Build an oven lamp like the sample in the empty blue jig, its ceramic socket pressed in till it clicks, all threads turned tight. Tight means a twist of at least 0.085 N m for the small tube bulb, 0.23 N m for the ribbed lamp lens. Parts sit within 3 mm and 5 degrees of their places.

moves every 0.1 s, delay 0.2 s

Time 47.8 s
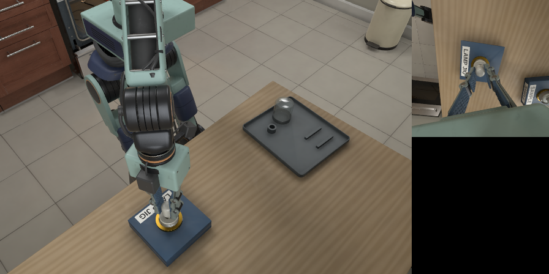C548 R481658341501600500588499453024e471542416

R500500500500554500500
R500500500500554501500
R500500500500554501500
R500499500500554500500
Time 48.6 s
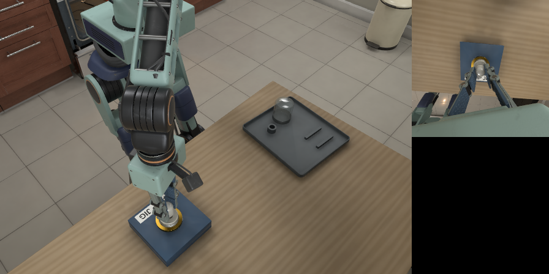C548 R481658342500600500449500414024e485546418

R499499499499554500500
R499499499499546500500
R499499499500535500500
R499499499500521500500
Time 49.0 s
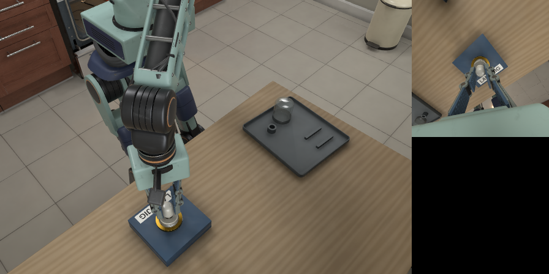C548 R481658342500600500401500484024e493550420

hold
hold
R499499499500500500515
hold
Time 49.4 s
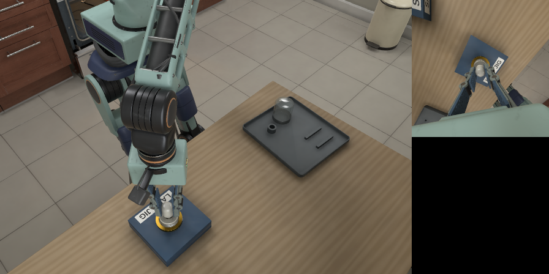C548 R482658342500600500400500503024e494551420

hold
R501501500500499500500
hold
R500500500500486500500
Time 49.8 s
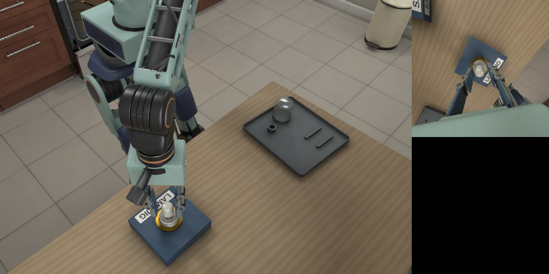C548 R481658341500600500400500503039e494551420

R500500501500465500500
R499500501500452500500
R500500500500449500500
R500500500500448500500
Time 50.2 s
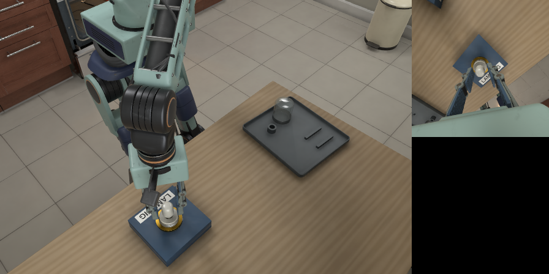C548 R481658342500600500408500460039e491549419

R500500500500448500500
R500500500500448500500
R500500500500449500500
R500500500500449500500
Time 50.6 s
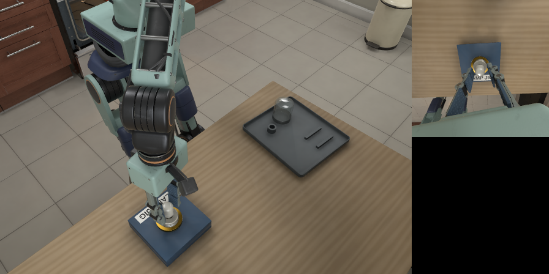C548 R481658341500600500462500407039e485546418

R500500500500448500500
R500500500500448500500
R500500500500449500500
R500500500500448500500
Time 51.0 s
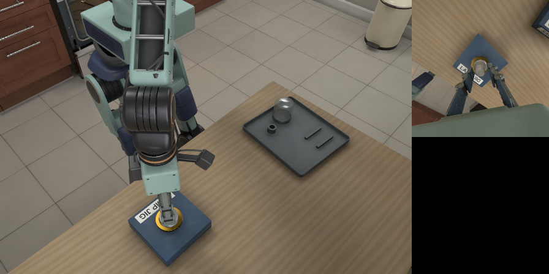C548 R481658341500600500529500404039e480544418

R500500500500448500500
R500500500500448500500
R500500500500448500500
R500500500500448500500
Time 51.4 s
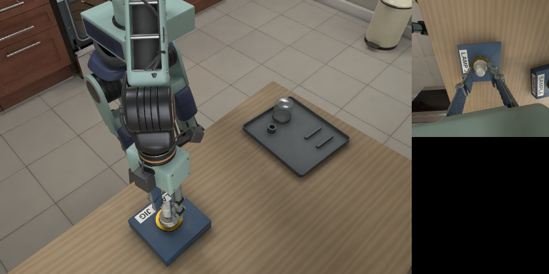C548 R481658341500600500588500452039e474543416

R500500500500449500500
R500500500501448500500e481500496
R500500500501449500500
R499500500500449500500
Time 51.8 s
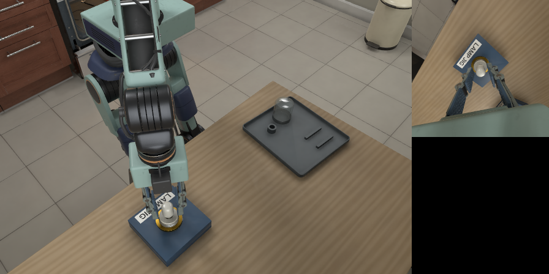C548 R481658341500600500596500527039e467542415

R500500500500449500500
R500500500500448500500
R500501500500448500500
R500501501500448500500
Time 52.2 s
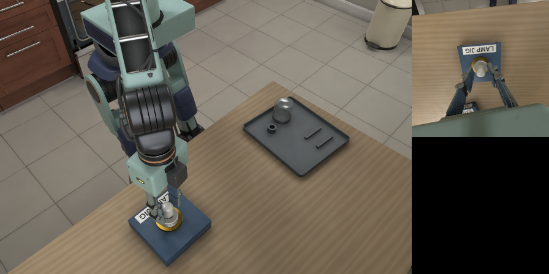C548 R481658341500600500550500587039e460542414

R500500501500448500500
R500500500500448500500
R500500500500448500500
R500500500500449500500
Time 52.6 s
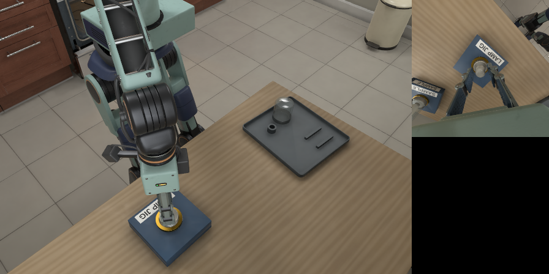C548 R481658341500600500465500593039e452544412

R500500500500449500500
R500500500500455500500
R500500500500467500500
R500500500500480500500
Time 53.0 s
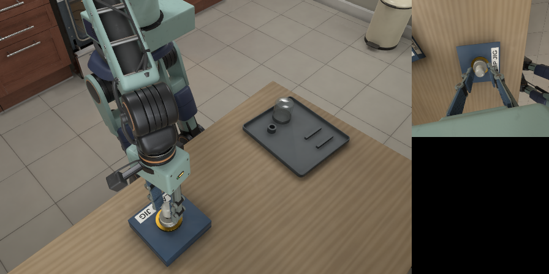C548 R481658341500600500415500552039e448545411

hold
hold
R501500500500500500481
hold
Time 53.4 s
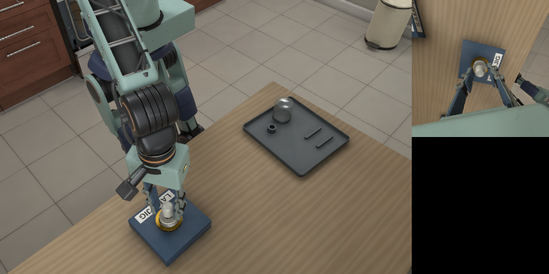C548 R481658341500600500404500529039e445546410

hold
hold
hold
hold
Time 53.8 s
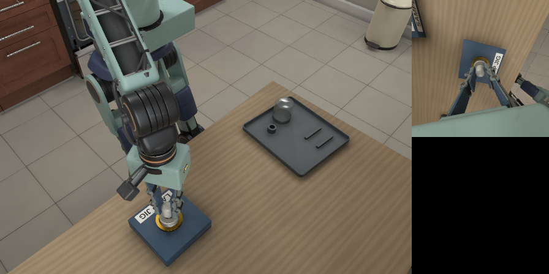C548 R481658341500600500404500529024e445546410

R499500500500501500494
R499500500500508500500
R499500500500519500500
R499500500500533500500
R499500500500545500500
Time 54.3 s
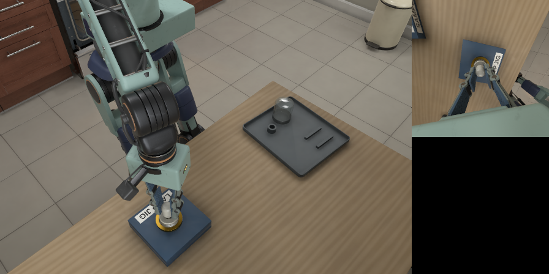C548 R481658341500600500407500537024e446546411

R500500500500551500500
R500500500500553500500
R500500500500553500500
R500500500500553500500
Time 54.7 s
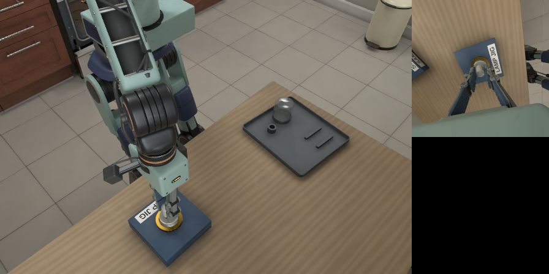C548 R481658341500600500442500581024e451545411

R500500500500553500500
R500500500500552501500
R500500500500552501500
R500500500500553500500e512498503
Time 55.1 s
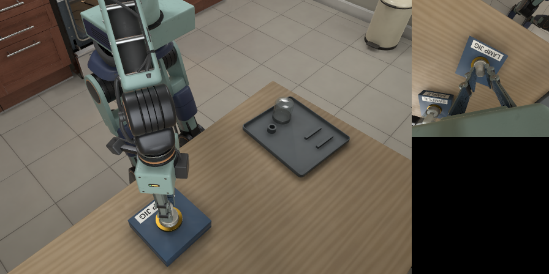C548 R481658341501600500527500596024e459543413

R500500500500553500500
R500500500500553500500
R500500500500553500500
R500500500500552500500
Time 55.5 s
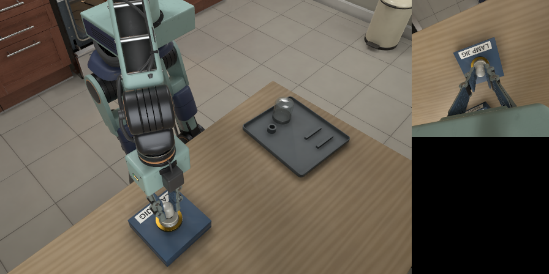C548 R481658341500600500588499548024e465542414

R500500500500553500500
R500500500500553500500
R500500500500553500500
R500500500500553500500
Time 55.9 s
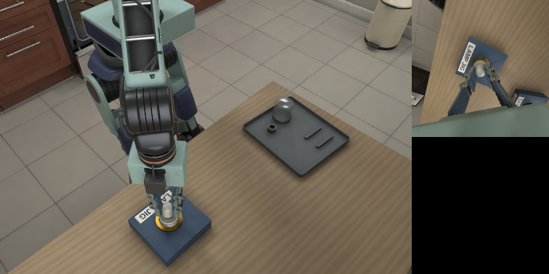C548 R482659342500600500596500472024e471543416

R500500500500553500500
R500500500500552500500
R500500500500553500500
R500500500500552501500
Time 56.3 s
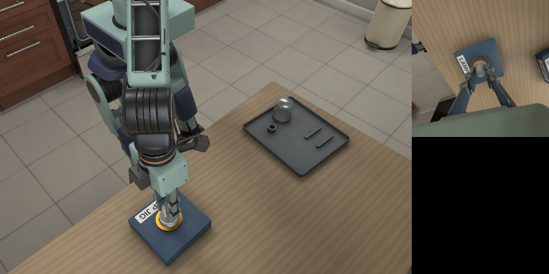C548 R482659342501600500547500412024e478544417

R500500500500552501500
R500500500500552500500
R500500500500553500500
R500500500500553501500
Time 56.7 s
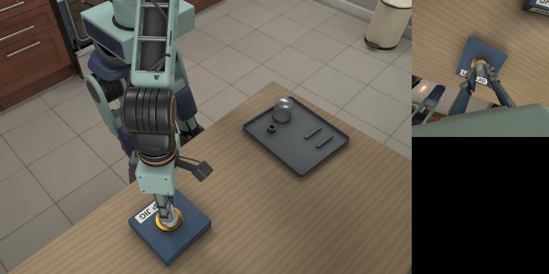C548 R482659341500600500471500404024e485546418

R500500500500547500500
R500500500500536500500
R500500500500527500500
R500500500500521500500
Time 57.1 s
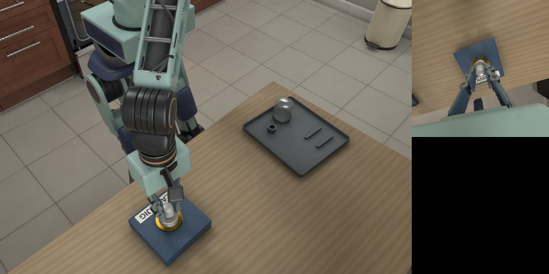C548 R482659341500600500418500442024e489548419

R500500500500515500500
R500500500500511500500
R500500500500507500500
R500500500500504500500
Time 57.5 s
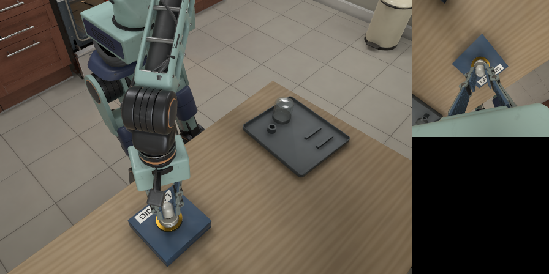C548 R482659341500600500404500473024e492550419

hold
hold
R500500500500501500516
hold
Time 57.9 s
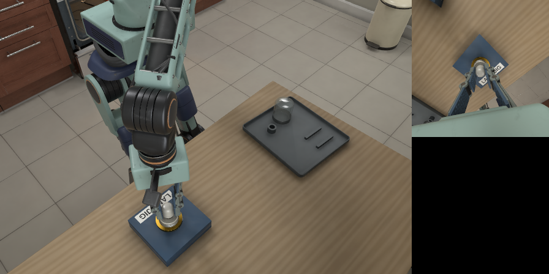C548 R482659341500600500403500477024e492550419

hold
hold
R500499500
R500495500
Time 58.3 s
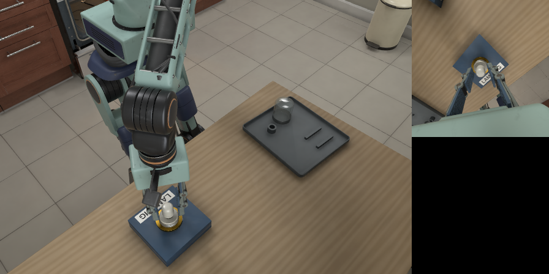C548 R482659341500600500402500478040e492550419

R501490501500499500500
R503485504498494500500
R507482508496488499530
R513482515493480498500
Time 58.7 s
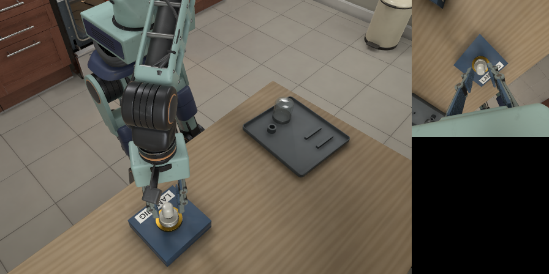C548 R482656342500600500403500476040e492549420

R518484520491472498500
R522486524489465500500
R523488525487463501500
R524489526486462502500
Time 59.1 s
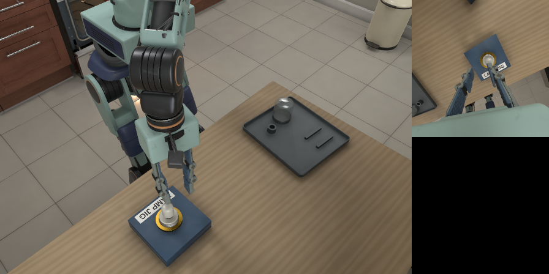C548 R488649349505599489417498445040e491537430

R524489527485462504500
R525490527485461506500
R525491528486461508500
R526494529488460509500
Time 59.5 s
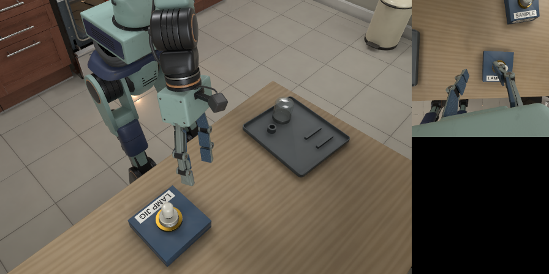C548 R500643362513594470467475409070e481520449

R527496530491459511500
R528498530492458512500
R529500532493457513500
R528500533493457513500
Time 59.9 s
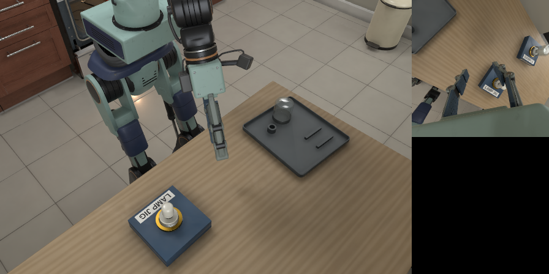C548 R511641375520591464529460413070e475515457

R529500532493457512500
R529500532492457512500
R529501533492456512500
R529501533492457512500
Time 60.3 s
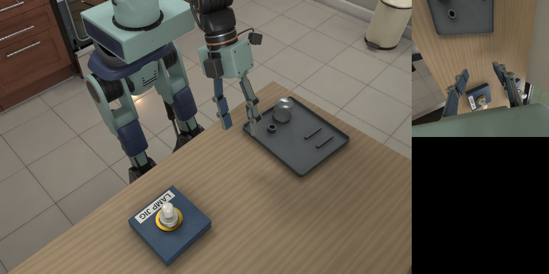C548 R523641389524591467582463456070e473513461

R527503531494459513500
R527506530496459514500
R525508529498461515500
R524510528500462516500
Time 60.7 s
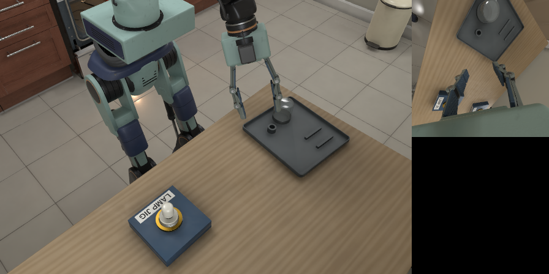C548 R535643403525593474596479518070e475513463

R524511528502462516500e516510485
R523511528503462515500
R522511527504463513500
R522512526505464511500
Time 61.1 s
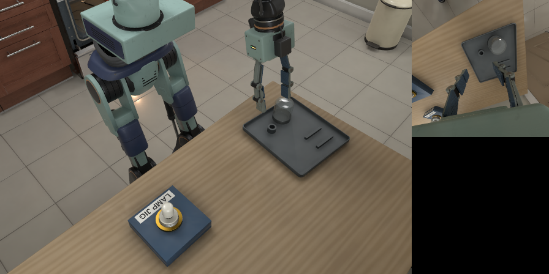C548 R545647415513598487573500569070e483517458

R520513523506467510500
R515513518506474507500
R511512513504483504500
R505509507502491502500
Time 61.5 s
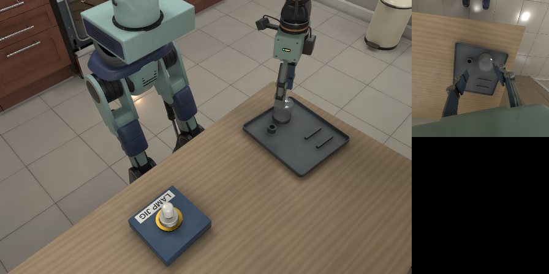C548 R554652425502600498532501595070e491524451

R502506502
R500503500
R500501500500500500500
hold
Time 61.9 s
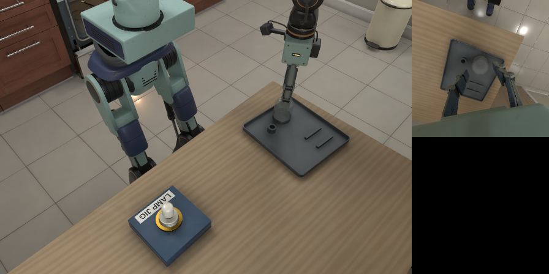C548 R555655427500600500524500597070e494526449

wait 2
R500504500
R500508500
R500514500
R500518500
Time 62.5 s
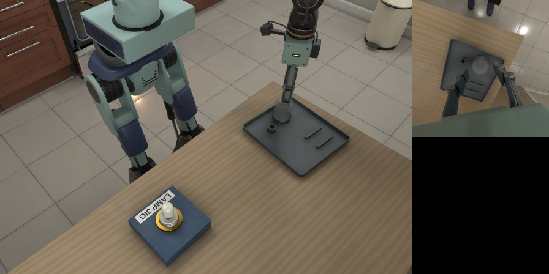C548 R555656427500600500524500597070e494526449

R500519500
R500517500500500499500
R500512500
R500507500
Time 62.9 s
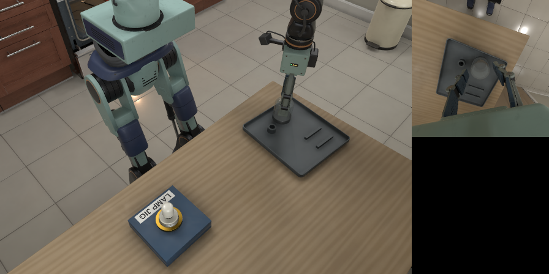C548 R555663427499600500524500597070e497530447

hold
hold
R500500500500500500477
R500500500
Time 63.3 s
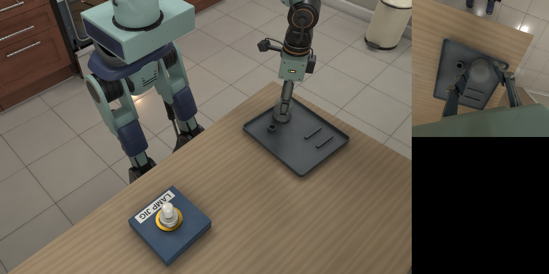C548 R555667427500600500524500597070e499531446

hold
hold
hold
hold
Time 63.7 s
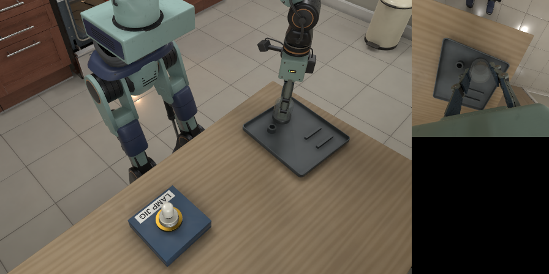C548 R555667427500600500524500597051e499531446

hold
R500500500500500500494
hold
hold
hold
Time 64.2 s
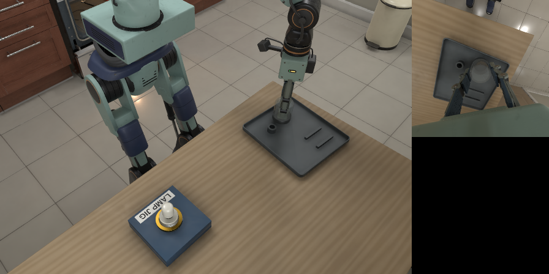C548 R555667427500600500524500597051e499531446

hold
R500496500
R500491499
R498483498500498500500
R496477496500496500500
R490475489500492500500
